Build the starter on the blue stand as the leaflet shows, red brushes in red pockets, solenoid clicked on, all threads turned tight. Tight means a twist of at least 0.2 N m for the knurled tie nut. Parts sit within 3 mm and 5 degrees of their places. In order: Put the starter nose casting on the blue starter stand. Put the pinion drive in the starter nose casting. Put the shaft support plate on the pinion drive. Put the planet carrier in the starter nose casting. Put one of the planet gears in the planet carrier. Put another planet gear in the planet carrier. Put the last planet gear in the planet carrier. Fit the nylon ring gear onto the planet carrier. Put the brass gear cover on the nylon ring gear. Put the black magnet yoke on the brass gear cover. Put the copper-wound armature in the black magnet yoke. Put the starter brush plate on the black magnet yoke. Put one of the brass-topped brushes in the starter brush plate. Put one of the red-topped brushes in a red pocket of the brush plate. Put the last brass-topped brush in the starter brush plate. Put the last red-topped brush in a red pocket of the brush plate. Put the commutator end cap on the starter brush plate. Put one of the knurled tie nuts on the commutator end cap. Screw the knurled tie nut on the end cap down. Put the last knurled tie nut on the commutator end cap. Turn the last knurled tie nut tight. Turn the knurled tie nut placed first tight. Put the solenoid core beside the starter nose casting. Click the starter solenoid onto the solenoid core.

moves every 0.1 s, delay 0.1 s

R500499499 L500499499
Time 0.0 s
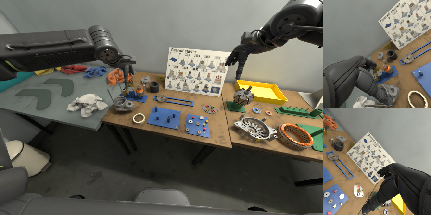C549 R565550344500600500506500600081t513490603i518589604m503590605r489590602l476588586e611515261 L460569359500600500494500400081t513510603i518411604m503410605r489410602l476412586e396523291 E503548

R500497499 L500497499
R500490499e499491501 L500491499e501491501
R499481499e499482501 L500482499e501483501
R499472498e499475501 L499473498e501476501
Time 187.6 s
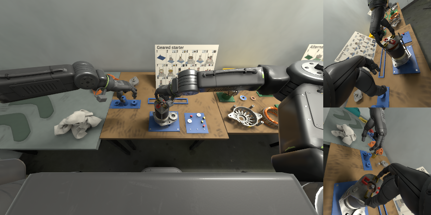C556 R498602327496600497430499571041t513502605i513573605m506538553r491536547l482535543e590547300 L458599331500600500417501444039t513486604i520435605m505434605r492466556l482467550e379539276 E500556

R500504499
R501506499
R501506499
R501507498
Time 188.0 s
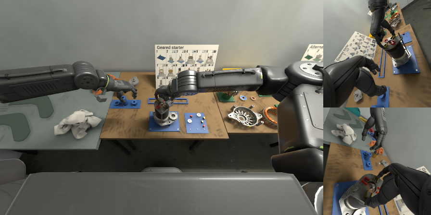C556 R498603328496600497430500571041t513502605i513573605m506538553r491536547l482535543e590548300 L458599331500600500417501444039t513486604i520435605m505434605r492466556l482467550e379539276 E500556

R501499499
hold
hold
hold
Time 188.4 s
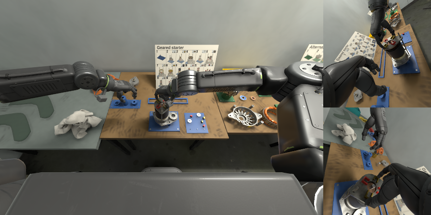C556 R498603328497600497430500571041t512502605i513573605m506538553r491536547l482535543e590548301 L458599331501600500417501444039t513486604i520435605m505434605r492466556l482467550e379539277 E500556

hold
hold
R500497498
R500495499
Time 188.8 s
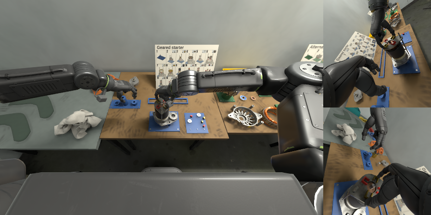C556 R498603328496600497430500571041t512502605i513573605m506538553r491536547l482535543e590548300 L458599331500600500417501444039t513486604i520435605m505434605r492466556l482467550e379539276 E500556

hold
R501497499
hold
hold
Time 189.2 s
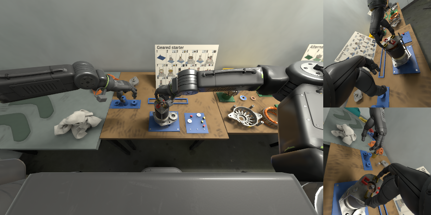C556 R498602328496600497430500571041t512502605i513573605m506538553r491536547l482535543e590547300 L458599331501600500417501444039t513486604i520435605m505434605r492466556l482467550e379539276 E500556

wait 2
R501498498
R501499498500501501500
R501502498
R500505498
R500506499
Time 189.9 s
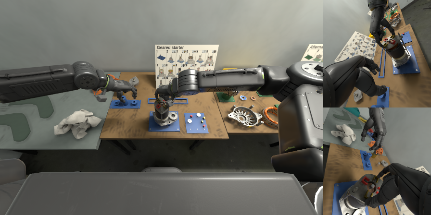C556 R498602327496600497430499572041t512502605i513573605m506538553r491536547l482535543e590548300 L458599331501600500417501444039t513486604i520435605m505434605r492466556l482467550e379539276 E500556

R500506499
R501506499
R501506498
R501506499
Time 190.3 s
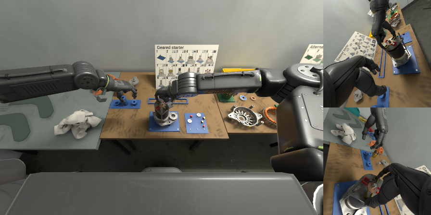C556 R498605327495600497431499572041t512502605i513573605m506538553r491536547l482535543e590549300 L458599331501600500417501444039t513486604i520435605m505434605r492466556l482467550e379539276 E500556

R501506499
R500506499
hold
hold
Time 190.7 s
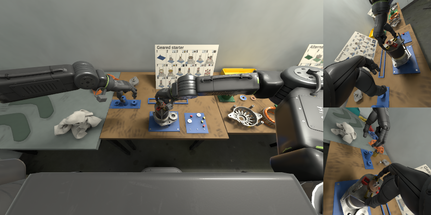C556 R498607327495600497431499572041t512502605i513573605m506538553r491536547l482535543e590551300 L458599331500600500417501444039t513486604i520435605m505434605r492466556l482467550e379539276 E500556

R501501499
hold
hold
R500499499
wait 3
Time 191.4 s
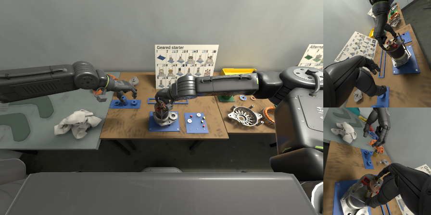C556 R498607327495600497431499572041t512502605i513573605m506538553r491536547l482535543e590551300 L458599331500600500417501444039t513486604i520435605m505434605r492466556l482467550e379539276 E500556

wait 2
R501499499t500508500i501492500
Rt500499500i500499500
Ri500501500
Rt500499500i500502500
Rt500499500i500502500
Rt500498500i500503500
R501498499t500497500
R501496499t500498500i500504500m500499502r500500501l500500501
R501490499i500504500m500499505r500499503
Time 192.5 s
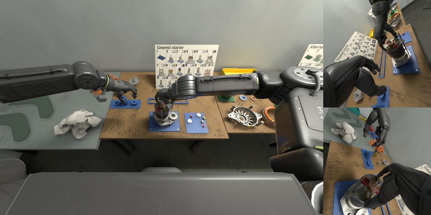C556 R498607327495600497431499572048t512497605i513577605m506538553r491536547l482535543e590551300 L458599331500600500417501444039t513486604i520435605m505434605r492466556l482467550e379539276 E500556

R500483499t501501500m500498506r500498506l500498504
R500472499m500499506r500499504l500499503
R500463498m500500505l501499505
R500457499r500500502l501499503
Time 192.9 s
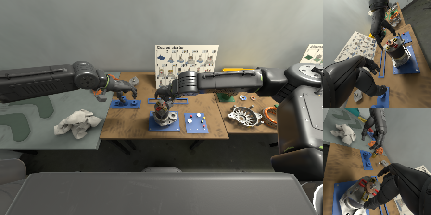C556 R498602327495600497431499572049t513497605i513581605m506536559r492534552l482534546e590548300 L458599331500600500417501444039t513486604i520435605m505434605r492466556l482467550e379539276 E500556

R501458499t500499500
R501466499l500500501e501479498
R501475498r500500502l500500501
R500486499
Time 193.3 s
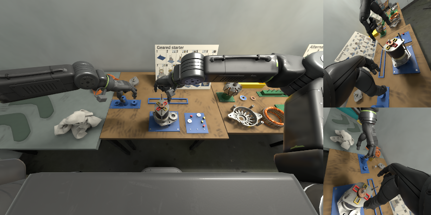C556 R498588327495600497431499572050t513497605i513581605m506537562r492534553l482533549e591541299 L458599331501600500417501444039t513486604i520435605m505434605r492466556l482467550e379539276 E500556

R500493499
hold
hold
hold
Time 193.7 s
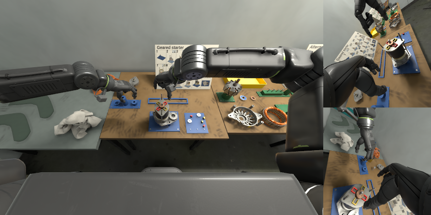C556 R498584327495600497431499572050t513497605i513581605m506537562r492534555l482533550e591538299 L458599331500600500417501444039t513486604i520435605m505434605r492466556l482467550e379539276 E500556

R508506499501497499500t500505500i500495500
R518514499503494499500t500511500i500489500
R531524499505489498500t500511500i500489500
R541532499506486497500t500510500i500489500
R548537500508483497500t500510500i500489500
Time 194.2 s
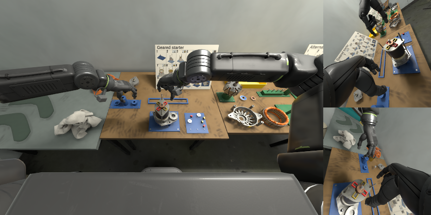C556 R503588327497600499426498567036t513505605i513572606m506537562r492534555l482533550e596541296 L458599331501600500417501444039t513486604i520435605m505434605r492466556l482467550e379539276 E500556

R550540500508482496500t500509500i500489500
R551540500508482496500t500508500i500488500e533512465
R551540500508482496500t500509500i500494500
R551540500509482496500t500502500
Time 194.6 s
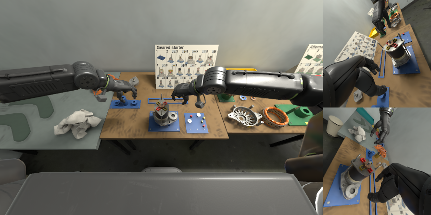C556 R520602328500600509413496550020t513516605i513559606m506537562r492534555l482533550e608547284 L458599331501600500417501444039t513486604i520435605m505434605r492466556l482467550e378539276 E500556

R551541499509482496500t500506499i501492498l500500499
R552541500509482496500t500502500i500498500l501500500
R552541500508482496500t500503499i500498499
R552540500509482496500t501508498i501494498m500500499r500500499l500500499
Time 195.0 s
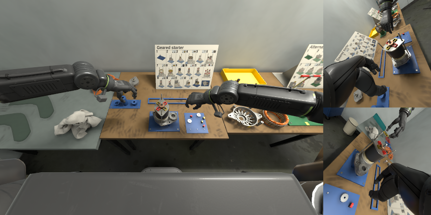C556 R538617328502598519404496529010t513522604i513552605m506537562r492534555l482533550e616551272 L458599331501600500417501444039t513486604i520435605m505434605r492466556l482467550e378539277 E500556

R551540500509482496500t500501500i499500500m499500501r500500501l499500500
R549540500509483496500t500506499i500495499m499500500r500500499l500500499
R544539500508484496500t500509498i501492498m500500497r500500498l500500498
R531533500506489497500t499499501i499504501m500500501r500500501l501500501
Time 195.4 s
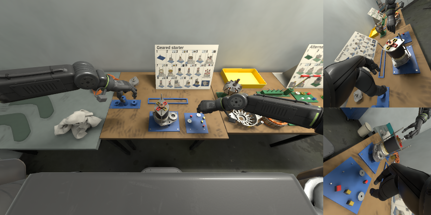C556 R556631329500596529400498507005t513525604i513550604m505537562r492534555l482533549e620555264 L458599331500600500417501444039t513486604i520435605m505434605r492466556l482467550e378539277 E500556

R517525500m500500501r500500501
R507515500501498499500
R502508499
R500503499i500501500
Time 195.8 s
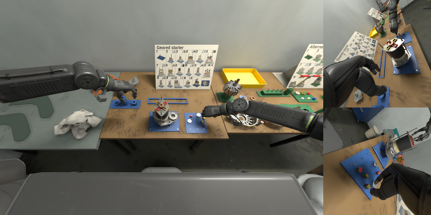C556 R565641329499594534400500498007t512526605i513553605m505537562r492534555l482533550e619560263 L458599331500600500417500444039t513486604i520435605m505434605r492466556l482467550e378539277 E500556

hold
hold
hold
R499504499500499500500
R498508498
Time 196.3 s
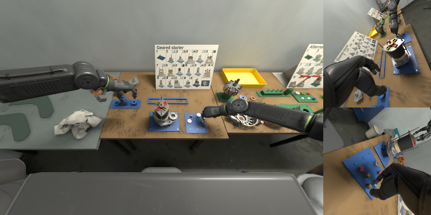C556 R565642329500594534400501498008t512525605i513553605m505537562r492534555l482533550e619560264 L458599331500600500417500444039t513486604i520435605m505434605r492466556l482467550e378539277 E500556

R498511498501499501500
R499510498
hold
R500502499500500500500
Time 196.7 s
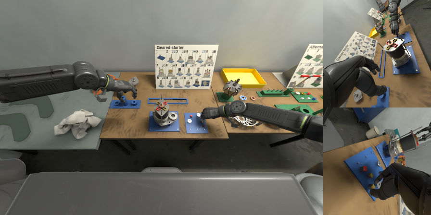C556 R564646329499594535400500496008t512525605i513554605m505537562r492534555l482533550e618562264 L458599331500600500417500444039t513486604i520435605m505434605r492466556l482467550e378539277 E500556

hold
hold
R500500499t500507500i500495500
R500501499e499497504
R499501499499500500500t500507500e498499505
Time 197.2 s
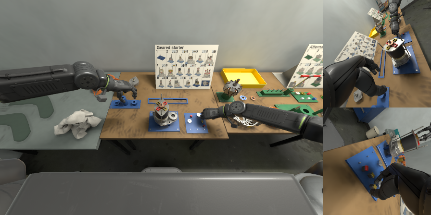C556 R564647329499594534400500496007t512525605i513553605m505537562r492534555l482533550e618562264 L458599331500600500417500444039t513486604i520435605m505434605r492466556l482467550e378539277 E500556

Rt501506499i501495500
Rt501504499i501497499
Rt501508497i501492497m500500499r500500499l500500499
R500499499t501513495i502487495m500500497r500500497l500500498
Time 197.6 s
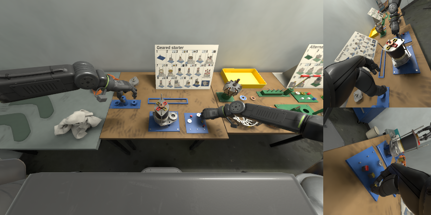C556 R564647329498594534400500496000t512531605i513549606m505537562r492534555l482533550e618562265 L458599331500600500417501444039t513486604i520435605m505434605r492466556l482467550e378539277 E500556

R500497499t501514495i502487495
R500489499i502486495m500500497l501500498
R498479499t502513495m500500497r500500498l501500498
R488468499501496499500r500500498
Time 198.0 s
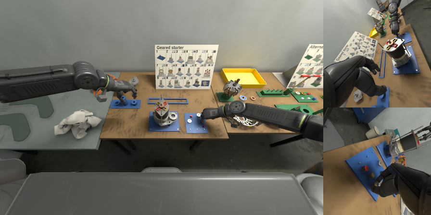C556 R564646329498594533400500496000t512532604i513548605m505537559r492534553l482533548e618561265 L458599331500600500417500444039t513486604i520435605m505434605r492466556l482467550e378539277 E500556

R475462499500493500500m500500497r500500498l500500498
R463459500500489500500
R456460500500486500500m500500498r500500498l500500498e492487521
R452461500500484500500m500500498r500500498e489490525
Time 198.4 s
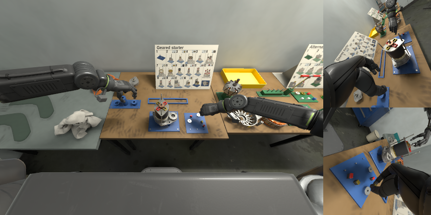C556 R557634329496594534401500489000t512532604i513548605m505537556r492534551l482533546e619557266 L458599331500600500417500444039t513486604i520435605m505434605r492466556l482467550e378539277 E500556

R452461499500484500500e486490528
R452461499500485500500m500500498r500501498l500501499e484490529
R452461499500485500500e481489531
R451462499500485500500e477490533
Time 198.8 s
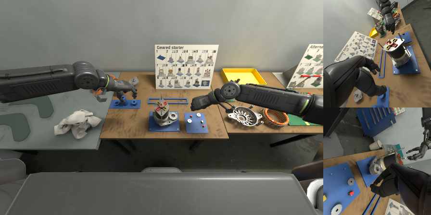C556 R540620329491594533404501471000t512532604i513548605m505537554r492534549l482533544e615553275 L458599331500600500417500444039t513486604i520435605m505434605r492466556l482467550e378539277 E500556

R451462500500484501500e473489535
R451461500500484501500
R451461499500484501500m500501499r499501499l500501499
R451461499500485500500
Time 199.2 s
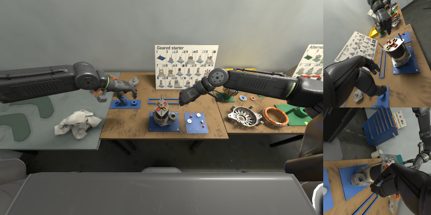C556 R523607330484594530412501453000t512532604i513548605m505537554r492535548l482534544e606549286 L458599331500600500417500444039t513486604i520435605m505434605r492466556l482467550e379539277 E500556

R452462499500485500500e463486531
R450466499500485500500e458486531
R451474499500485501500e457489528
R461498499500490501500e466503521
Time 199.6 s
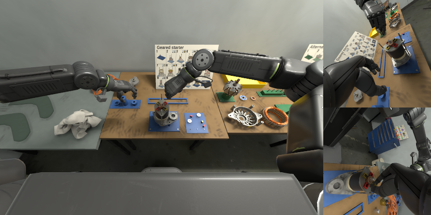C556 R505593330479594526422501437000t512532604i513548605m505538553r491535547l482535543e594544298 L458599331500600500417500444039t513486604i520435605m505434605r492466556l482467550e379539276 E500556

R476523499e477515513
R489533499e487519507
R498528499e494515503
R501516499
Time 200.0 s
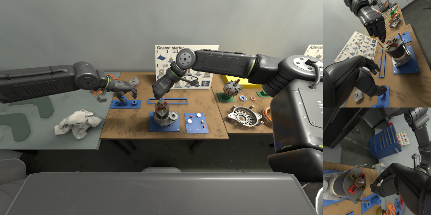C556 R494597330477594524428500430000t512532604i513548605m505538553r491535547l482535543e584547304 L458599331501600500417501444039t513486604i520435605m505434605r492466556l482467550e379539276 E500556

R501508499
R501503499
R501501499
hold
